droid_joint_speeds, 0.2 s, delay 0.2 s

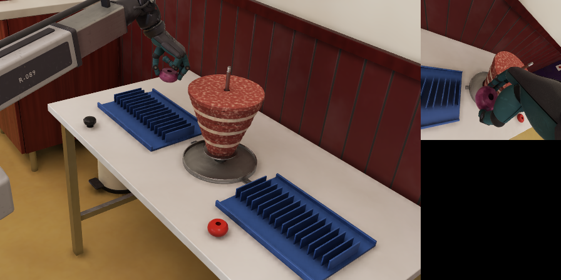R joints 2 98 160 -24 -80 54, 743 -88 272, -7 9 -99, 56 -82 -12, 53, tips 15 14 122, 23 83 123, 6 81 123, -8 28 64, -17 31 56. Torso joints 632. Base. Camera -418 -869 886, 76 40 -52, 51 -86 7

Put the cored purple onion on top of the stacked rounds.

[0.39, 0.18, 0.055, 0.53, 0.22, -1.21, 0.59, 0.000, 0.000, 0.000, 0.000, 0.000, 0.000, 0.000, 0.000, 0.000, 0.000, 0.000, 0.000, 0.000, 0.000, 0.000, 0.000, 0.000, 0.000, 0.00]
